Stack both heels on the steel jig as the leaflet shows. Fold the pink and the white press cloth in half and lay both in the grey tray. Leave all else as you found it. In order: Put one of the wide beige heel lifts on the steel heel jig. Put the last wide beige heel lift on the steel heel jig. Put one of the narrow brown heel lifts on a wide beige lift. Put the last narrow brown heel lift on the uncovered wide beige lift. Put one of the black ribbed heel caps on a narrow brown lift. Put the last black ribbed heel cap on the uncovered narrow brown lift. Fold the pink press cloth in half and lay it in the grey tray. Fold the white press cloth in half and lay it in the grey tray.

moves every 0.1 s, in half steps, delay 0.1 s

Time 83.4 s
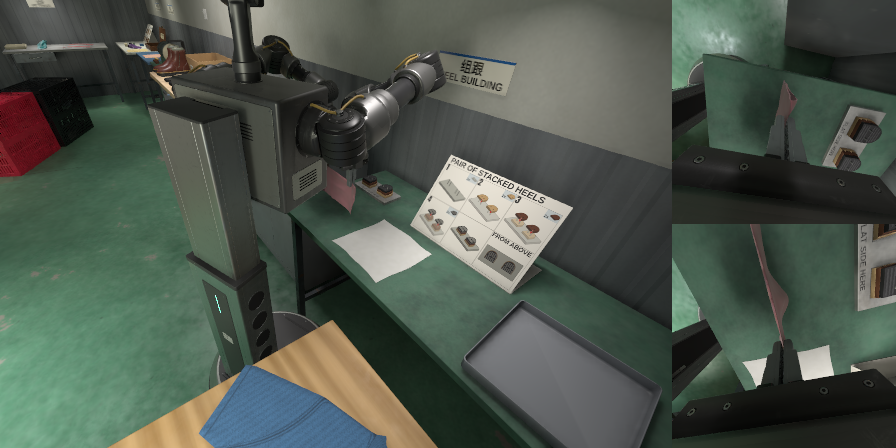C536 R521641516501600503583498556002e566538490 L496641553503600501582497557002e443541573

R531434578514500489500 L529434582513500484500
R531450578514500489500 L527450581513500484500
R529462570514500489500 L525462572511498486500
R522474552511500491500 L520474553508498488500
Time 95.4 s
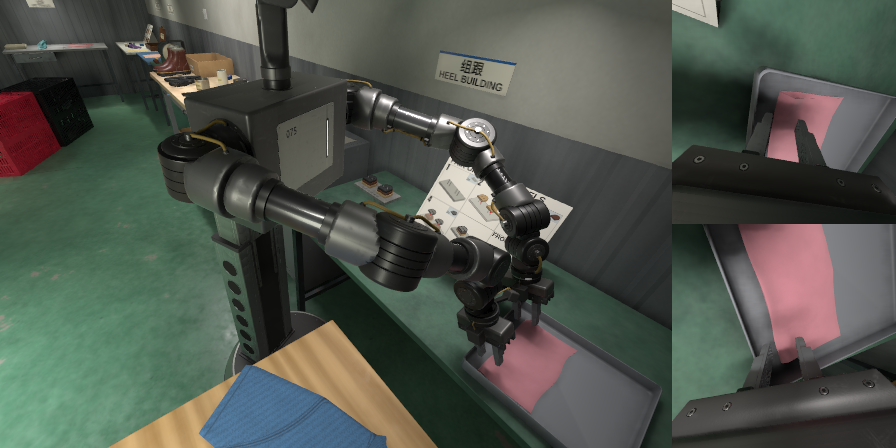C536 R600672356535592483554465423038e529579342 L635672384523593472559464427038e594577451

R404458560504522512500 L422456531511522507500
R381482572508530516500e500486497 L404482532513530510500
R373498578511532517500e507476512 L398498530516536510500
R374502577511534517500e513464525 L398502530516538510500
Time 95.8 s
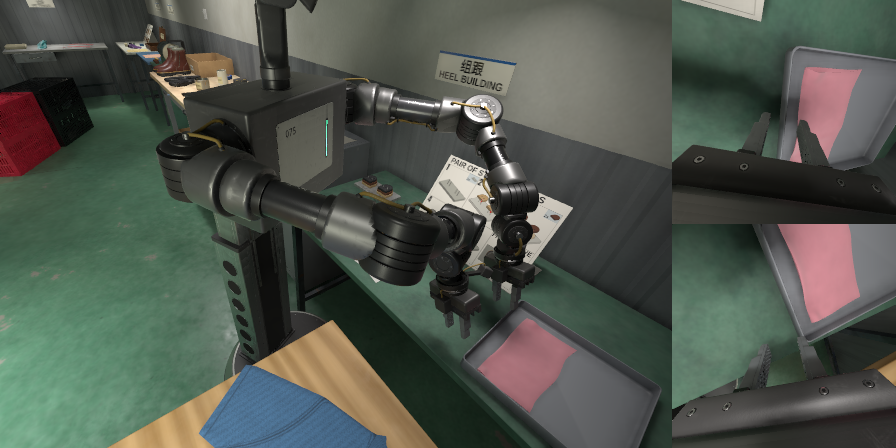C536 R579664370525595483543473414038e528573339 L618665391514596476546472416038e598565458

R374502580512536518500e515466534 L395500529518536509500
R372502584514536517500e513478535 L390502530519536508500
R375502581515534516500e510486531 L389500529518536506500e493486482
R377502580517534515500e507506528 L389502526519536505500e487486469
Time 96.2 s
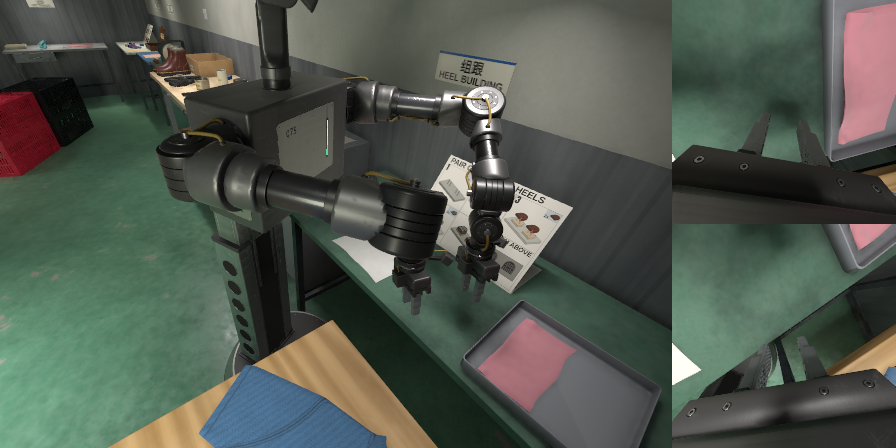C536 R551665389510599489519487403038e532566346 L594665398504599487520487403038e597559456

R387504574516534513500e506522521 L395502524518534503500e488502466
R402502567514530511500 L408500521515530503500
R428502551512522508500 L430500516513522503500
R449500539508516506500 L450500512510516502500
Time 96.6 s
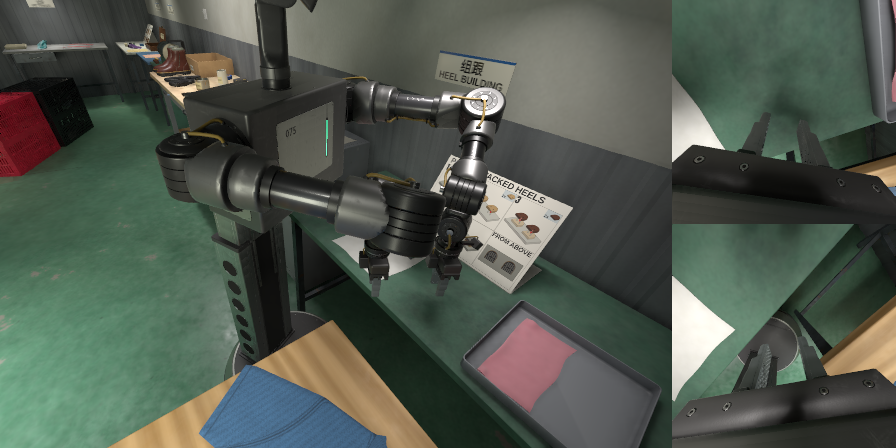C536 R532665402502600497501497400038e533569349 L576665403501600497501497400038e595559451

R475500520 L474500506
R491500508
L500500500500500500500
hold
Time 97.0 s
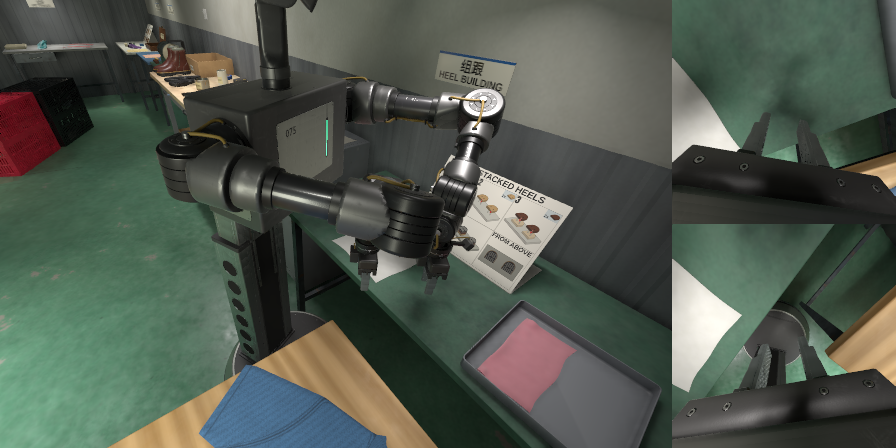C536 R528665406500600499496499400038e533572352 L571665404500600500496500400038e594559448

L500500500
B500500506
B499500518
B499500533
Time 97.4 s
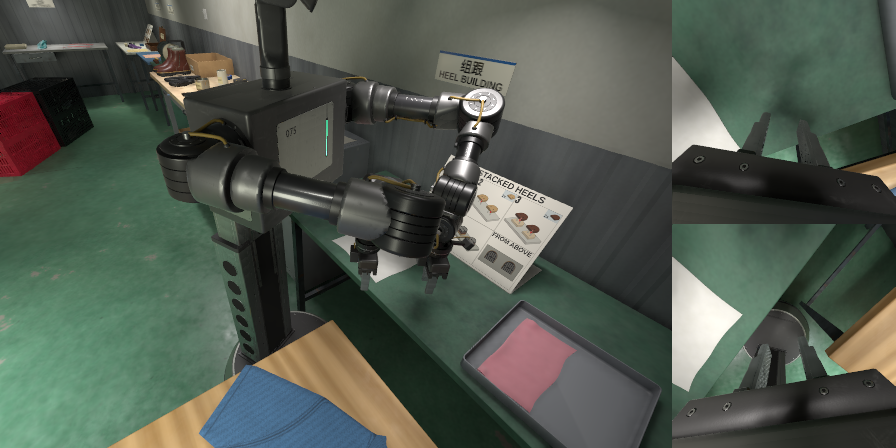C536 R528665406500600500497500400038e534572352 L572665405500600500497500400038e594559448

L501500504 B498500545
R501500504 B498500555
B497500563
L498500501 B497500569
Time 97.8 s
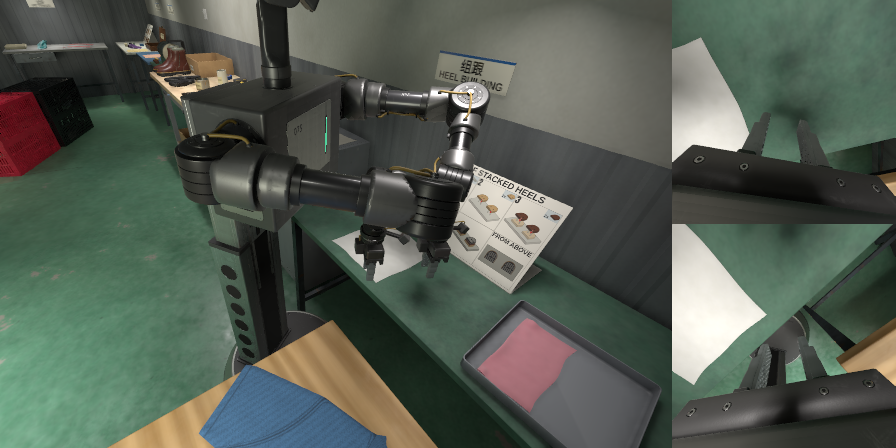C536 R532665419500600499514500401038e547572367 L576665425500600500514500401038e589559472

R500500500 B497500574
B497500575
B497500575
L498498501 B497500572
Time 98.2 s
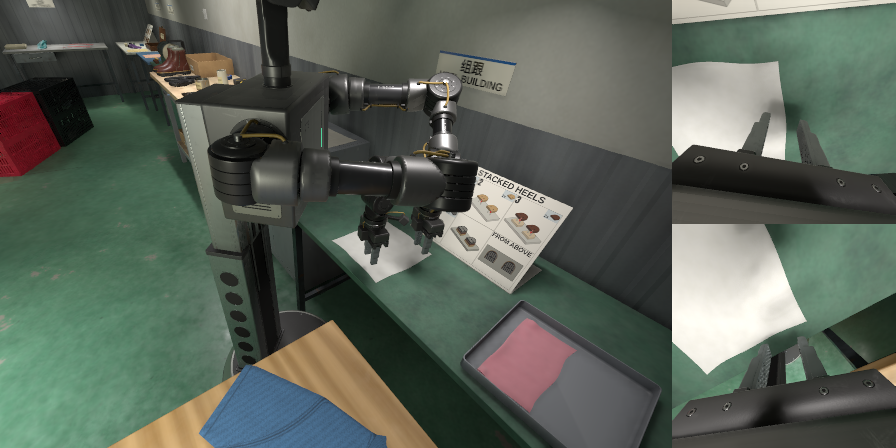C536 R534665437500600499536499407038e561572389 L575665453500600500536500407038e578559501

B497500566
B498500558
L500500497 B498500549
B498500537
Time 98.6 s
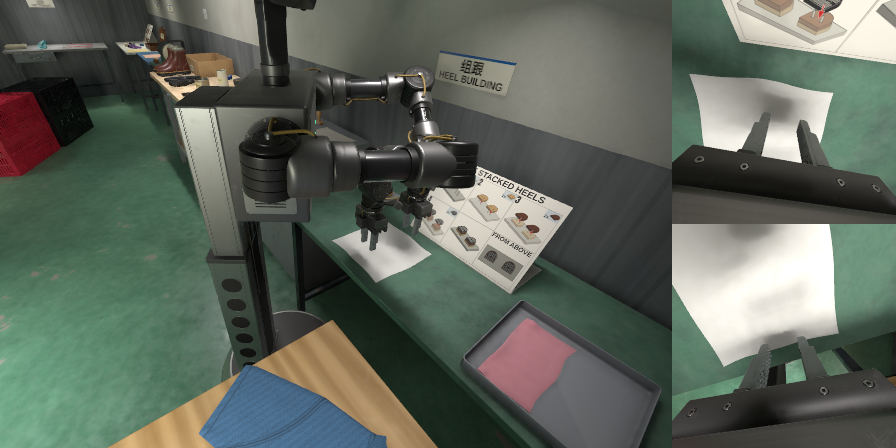C536 R533665449500600499551499414038e567572404 L571665472500600500551500414038e568559518

R500500497 L500500497 B499500525
B500500511
L502500496
L502500496
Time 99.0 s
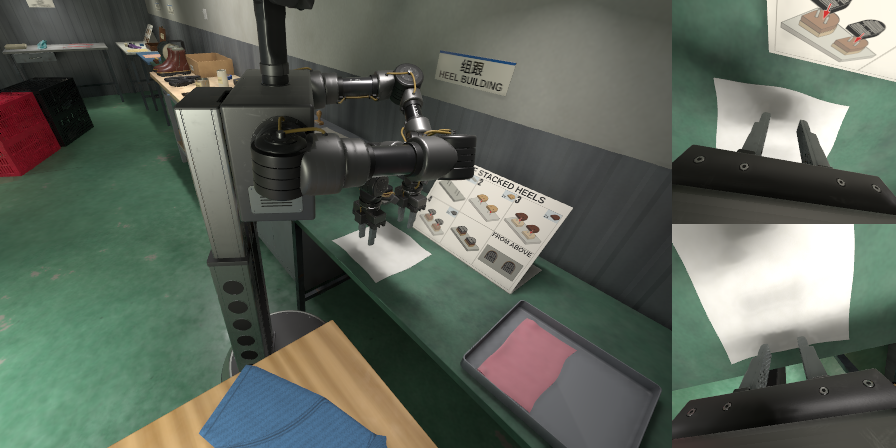C536 R532665454500600499556499417038e569572413 L569665479500600500556500417038e561559527

hold
hold
hold
R494520499 L496520498
